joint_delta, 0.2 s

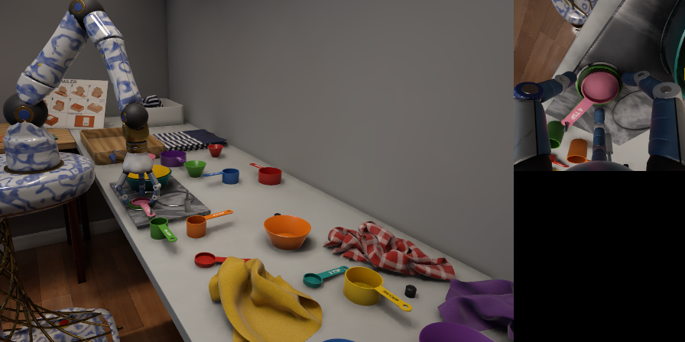R joints 6 29 -36 133 38 28 -82, 324 -203 45, 1 0 -100, 99 16 1, 71, tips 0 -44 146, 37 22 146, -38 22 146. Torso joints 578. Base. Camera 74 -1265 503, 50 80 -33, 85 -52 4

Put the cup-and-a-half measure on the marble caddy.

R480483477498475518522501t500501500i500500500m500500500 B500500500
